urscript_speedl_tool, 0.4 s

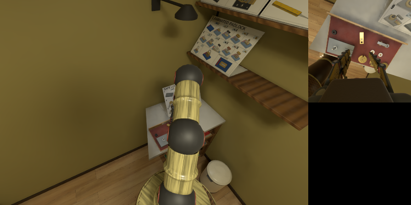R 175 917 697, 0 100 -1, 66 1 75, 65. Base. Camera 1084, 0 71 70, 100 0 0

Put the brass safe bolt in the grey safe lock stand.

speedl(in_tool([0.085, 0.032, 0.175, 0.01, -0.02, 0.00]), a=5)
rq_move(185)
set_base([0.000, 0.000, 0.000])
